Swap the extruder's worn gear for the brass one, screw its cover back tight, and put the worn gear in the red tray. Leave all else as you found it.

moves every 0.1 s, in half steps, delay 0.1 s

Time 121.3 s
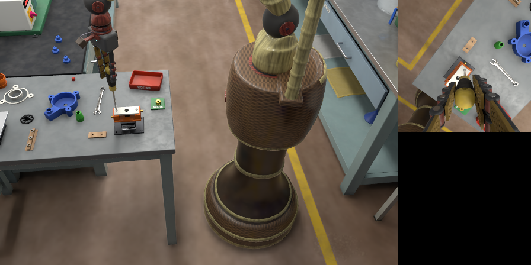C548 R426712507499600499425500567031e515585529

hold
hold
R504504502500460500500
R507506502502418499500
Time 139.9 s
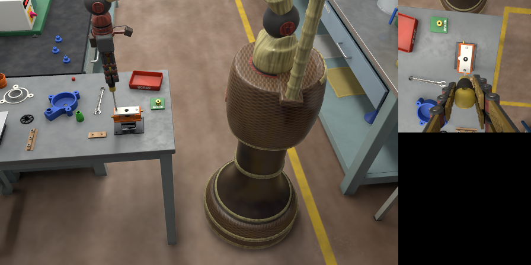C548 R428713508502600500536500407031e515587529

R500504506503368500500
R500504506503368500500
R500504503503368500500
R500504503503368503500
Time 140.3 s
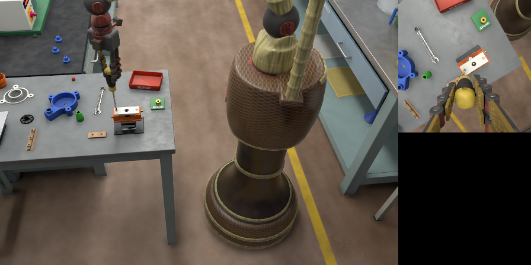C548 R427713509501600501595499470031e515588529

R500504500503368503500
R500504500503370500500
R499504498503372500500
R500504500503388500500
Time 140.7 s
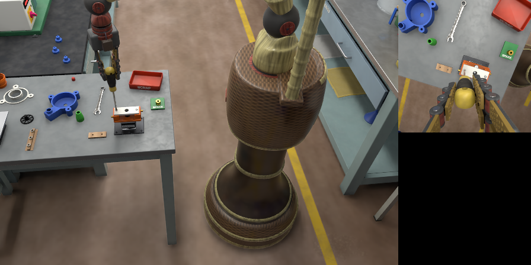C548 R426713508499600501583500555031e515588529

R503504500501410502500
R504504502501448502500
R504504502501478502500
hold
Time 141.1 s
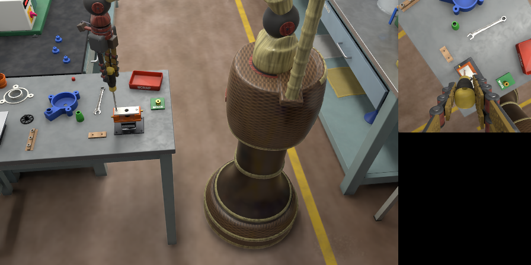C548 R426713508499600501536500593031e515588529

hold
hold
R504492505498530501500
R505480506498564501500
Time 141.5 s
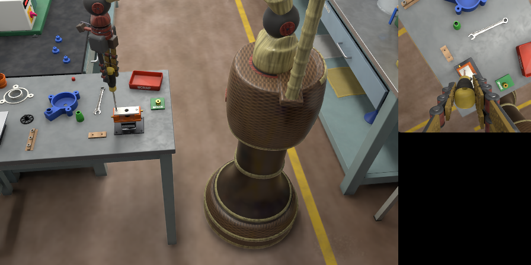C548 R425713508499600501535499594031e515588529

R507478505498598501500
R508484504497616500500
R510494505497626500500
R507496505497630500500
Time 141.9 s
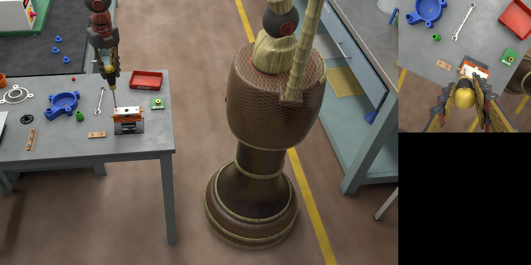C548 R426710508499600501587500549031e517586529

R505496503497630500500
R507496502497630500500
R508496501497630500500
R507494499497630500500
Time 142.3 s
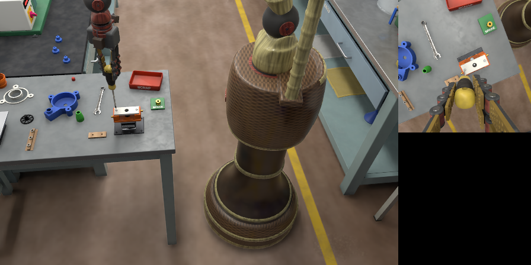C548 R427710509500600502593500463031e517586529

R506496498497630500500
R506496498497630500500
R506496498497630500500
R503494497497630500500
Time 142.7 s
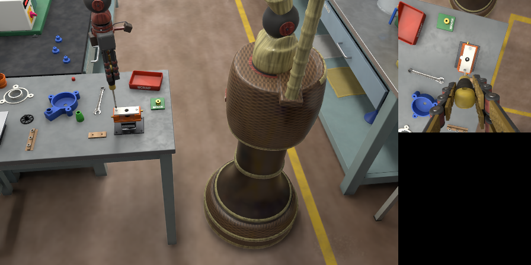C548 R428710508502600501529500404031e517587529

R503496497496630501500
R500496497496630501500
R500496497497630500500
R499494498497630500500
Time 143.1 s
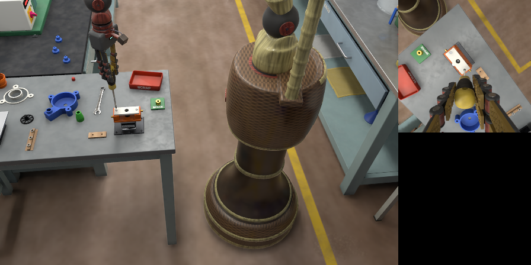C548 R428710507501600499443500418031e517586529

R500496500497630500500
R498496501497630500500
R498500501497630500500
R497504503498628501500
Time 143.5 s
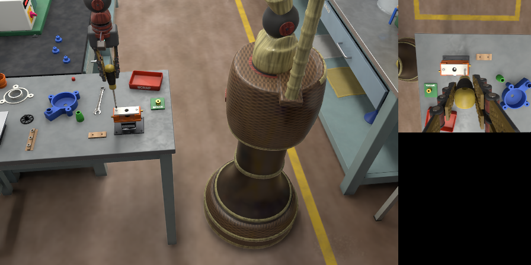C548 R427710506500600499400500493031e517587529

R497512503498616501500
R500516503498592501500
R503512503498520501500
R506506500500446500500
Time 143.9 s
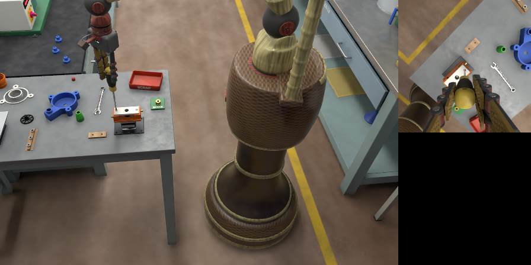C548 R426713506499600499421500561031e516587529

R507506502501396502500
R508506501503378500500
R508506504503370500500
R508506504503368500500
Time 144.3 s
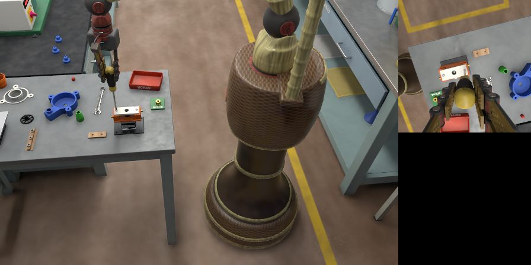C548 R427713506500600499400500496031e516588529

R508506506503368500500
R508506506503368500500
R506506508503366500500
R505506506503366500500
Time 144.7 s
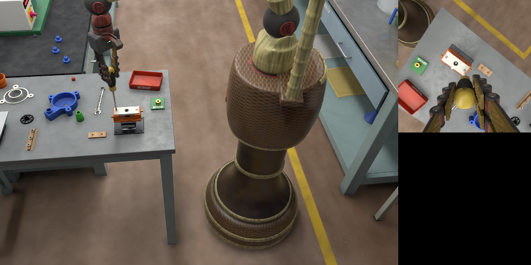C548 R427713507501600499440500420031e516588529

R505506506503368500500
R504504507503368500500
R504504507501368502500
R501504507501368502500
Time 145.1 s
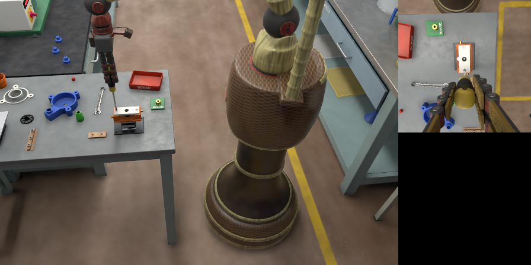C548 R428712508502600500526500403031e515588529

R502504506504368502500
R501504504504368502500
R500504503504368502500
R498504504503368500500
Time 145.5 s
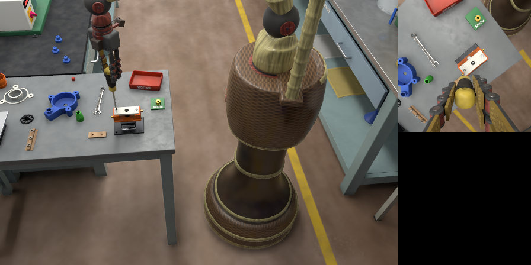C548 R427712508501600501591500459031e516588529

R497504503503368500500
R498504501501368502500
R500504500503368503500
R502504499503370503500
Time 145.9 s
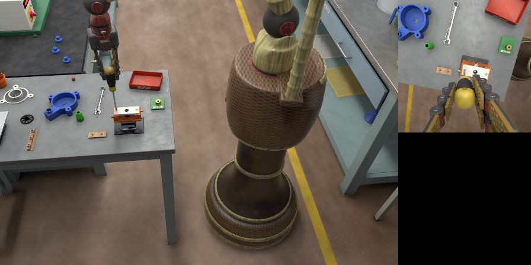C548 R426712508500600501589499545031e515588529

R502504499501386502500
R502504499501410502500
R503504500501448502500
R504504502501478502500
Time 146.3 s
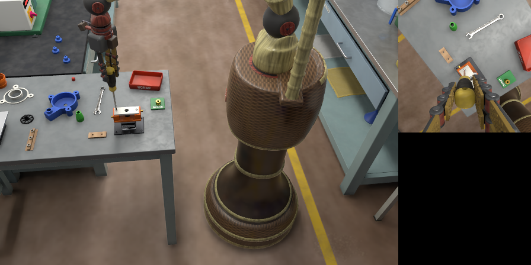C548 R425712508499600501539499592031e515588529

Re483498496
hold
R503504503
hold
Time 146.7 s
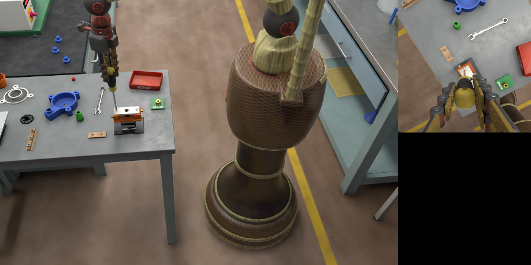C548 R426712508499600501535499594031e515587529

R503498503498514501500
R504486505498544501500
R507480505498580501500
R507480505498608501500
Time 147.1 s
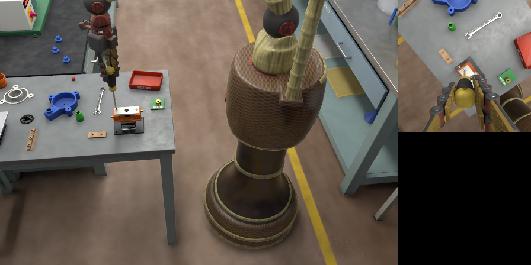C548 R425712508499600501552500585031e515587529

R510490505497622500500
R508496504497628500500
R505498503497630500500
R507496502497630500500
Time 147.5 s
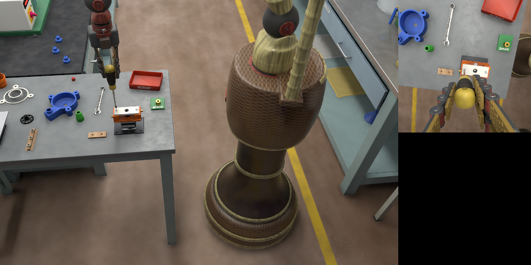C548 R427710508500600502598500518031e517586529

R507496502497630500500
R508494501497630500500
R507496499497630500500
R506496498497630500500
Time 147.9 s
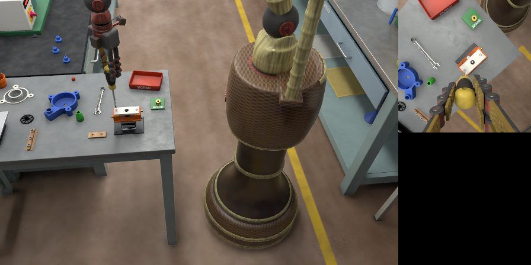C548 R427710508501600502575500434031e517586529

R504496499497630500500
R503496497497630500500
R503496497496630501500
R502496496496630501500
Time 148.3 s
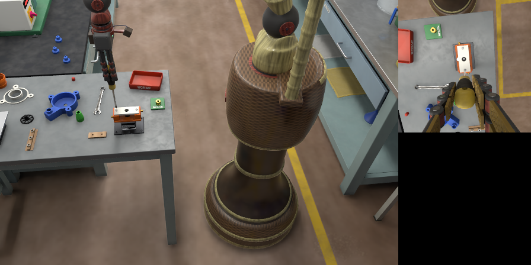C548 R428710507502600500496501400031e516586529

R502496499497630500500
R500496500497630500500
R499496498497630500500
R499496498497630500500
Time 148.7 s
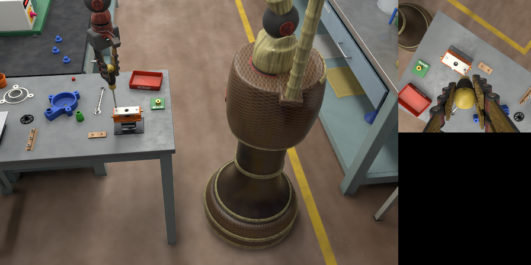C548 R427710507501600499419500441031e516586529

R498496501497630500500
R497500503498630501500
R498506504498622501500
R500516503498610501500
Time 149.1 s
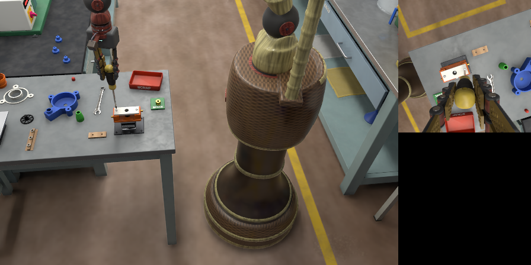C548 R426711506500600499404500526031e516586529

R501516502498556501500
R504508502500472500500
R506506500501404502500
R507506502503378500500
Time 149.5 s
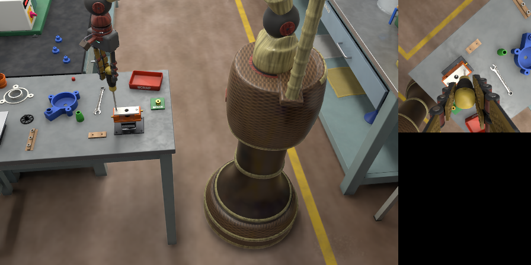C548 R426712506499600499410500543031e515587529

R507506502503374500500
R508506504503374500500
R510506505501374502500
R508506506501374502500
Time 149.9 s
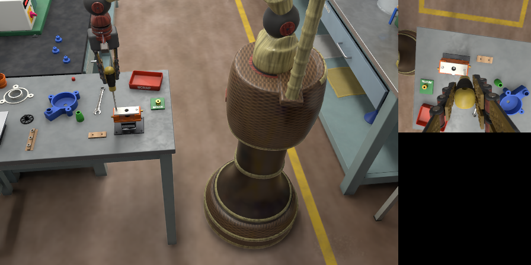C548 R427712506501600499408500460031e515587529

R508506506503374500500
R505506506503374500500
R505506506503374500500
R504506507503374500500
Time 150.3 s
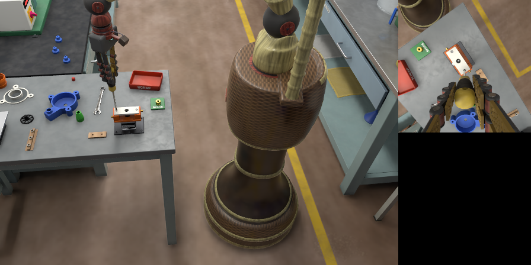C548 R427712507502600499469500405031e515587529

R504506507501372502500
R504506507501372502500
R502506506503374503500
R501506504504374502500
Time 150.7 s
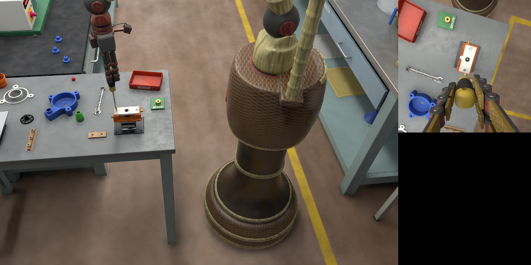C548 R427712508502600500552499415031e515588529

R500506506504374502500
R498506504503374500500
R498506504501374502500
R500506503503374503500
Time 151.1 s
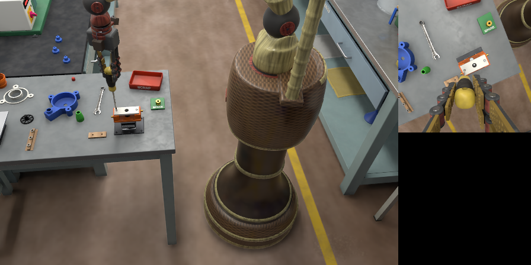C548 R426712508501600502598499483031e515588529

R501506502503374503500
R500506500503374503500
R500506500504374502500
R500506497503374500500
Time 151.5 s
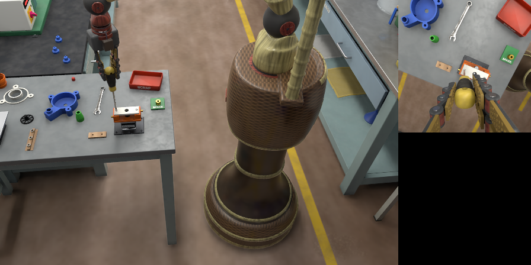C548 R426712508500600501578499563031e515588529

R502506499501398502500
R503506500501444502500
hold
hold
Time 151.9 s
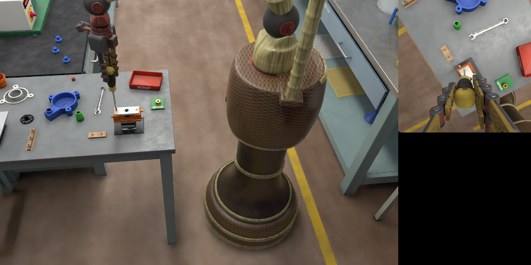C548 R425712508499600501533499594031e515588529

hold
R505492503
R505480503498506501500
R507472505498546501500
R509472508498590501500
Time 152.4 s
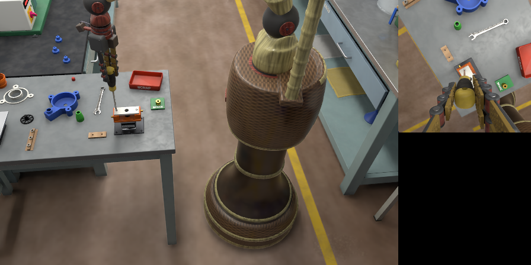C548 R425711508499600501534499594031e516587529

R514478507497618500500
R515482506497624500500
R518484506497624500500
R521486506499624498500
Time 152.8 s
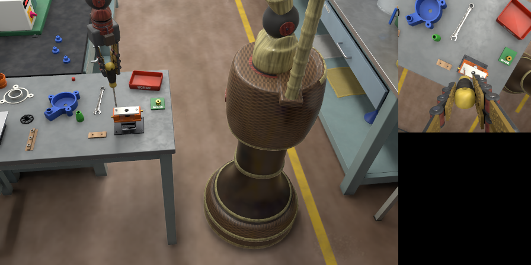C548 R427707509499600501587500549031e519585530

R524490503497624500500
R525492502497624500500
R527494501497624500500
R528494502496626498500
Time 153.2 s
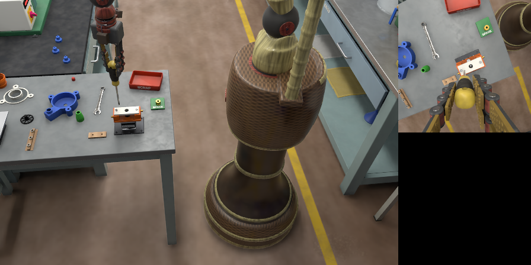C548 R431706509500600502594500466031e521583530

R525494502497626500500
R525494502497624500500
R527494501497624500500
R527492501497624500500
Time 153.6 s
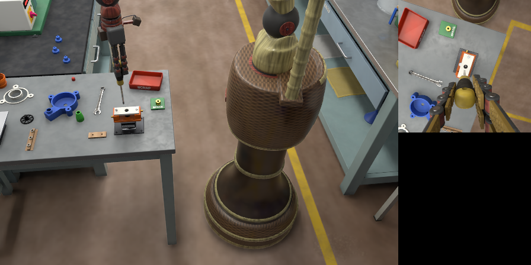C548 R436706509501600501535500406031e525582531

R526494499496626498500
R523494499497624500500
R521496500497624500500
R520496502497624500500
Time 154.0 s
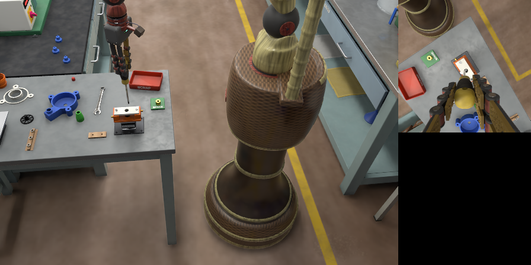C548 R440705509501600499452500412031e528580532

R517496501497626500500
R515496503497626500500
R515498503497624500500
R511498504497624500500
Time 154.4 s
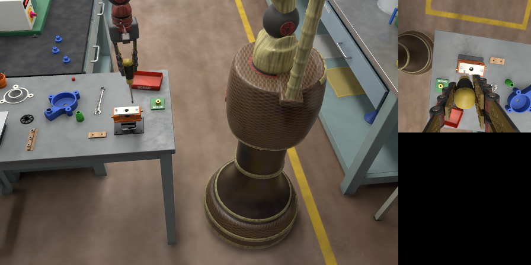C548 R444705509500600499402500480031e531578532

R508500504497624500500
R507502505497622500500
R505502506497606500500
R504500505500582500500
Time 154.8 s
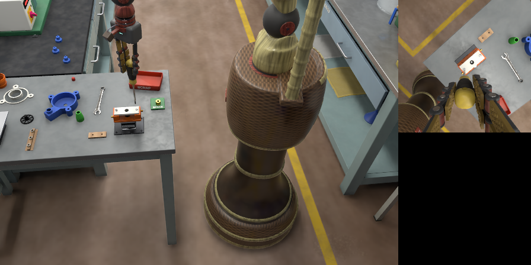C548 R445706509499600499420500560031e533578532

R503498503500548500500
R501498502500520500500
R501496502
hold
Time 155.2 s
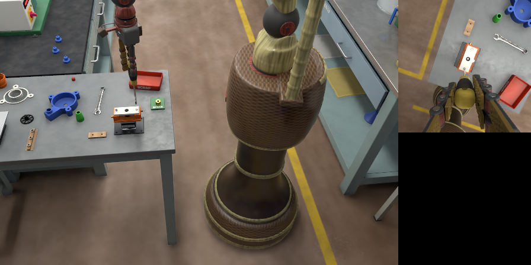C548 R445706509499600500449500586031e533578532

hold
R504512502
R503526500
R503530500
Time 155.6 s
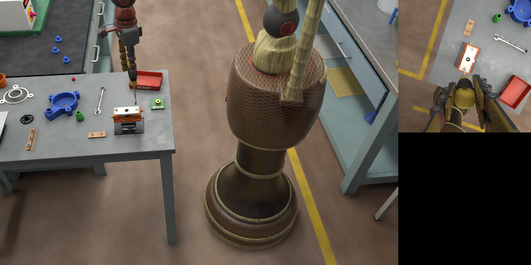C548 R445708509499600500449500586031e532578532

R501520502
R503510503
R503506503
R503502503
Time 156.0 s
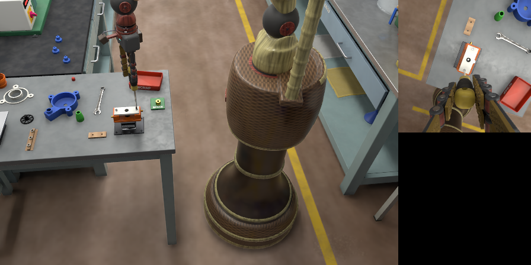C548 R445713509499600500449500586031e530580531

R503504503
hold
hold
R504502505
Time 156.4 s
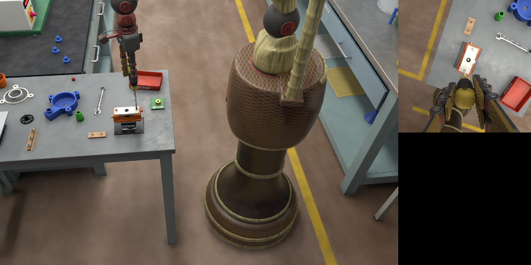C548 R445713509499600499449500586031e529580531

R505498506
R504498505
R501496504
R500496503
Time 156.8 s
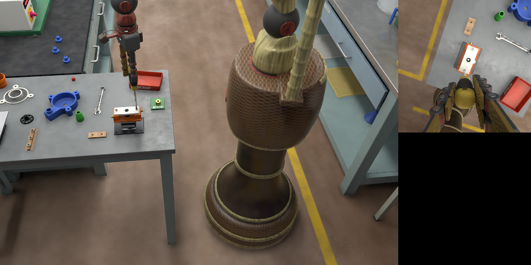C548 R445713510499600499449500586031e530580532

R500496500
R502498499
R504498499
R506498500
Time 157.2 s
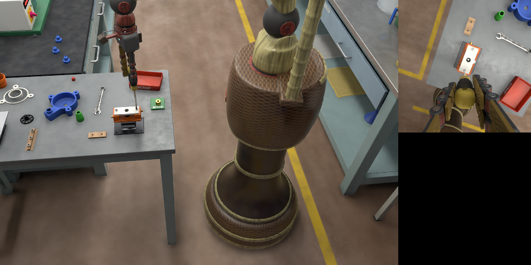C548 R445713509499600500449500586031e529580531

R507498502
R507498505
R505498506
R501500504
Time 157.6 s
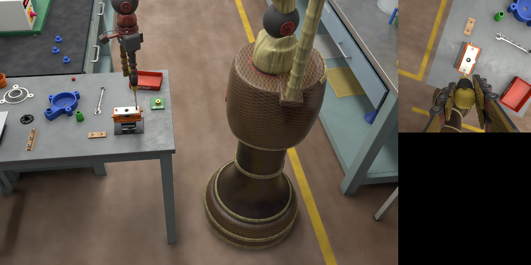C548 R445713509498600499449500586031e530580531

R500504503
R500504500
hold
hold
